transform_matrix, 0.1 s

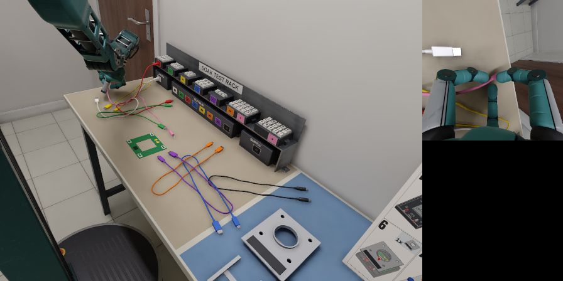R 319 443 28, -15 53 -84, 71 65 28, 17, tips 0 -17 136, 14 8 136, -15 8 136. Base. Camera -30 -603 554, 56 57 -60, 76 -64 9
matrix: -0.689 0.708 -0.154 0.319 0.550 0.649 0.525 0.443 0.472 0.278 -0.837 0.028; gripper: 0.017; thumb: 0.000 -0.017 0.136; index: 0.014 0.008 0.136; middle: -0.015 0.008 0.136
base: 0.000 0.000 0.000

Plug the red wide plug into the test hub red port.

matrix: -0.689 0.708 -0.154 0.319 0.550 0.649 0.525 0.443 0.472 0.277 -0.837 0.028
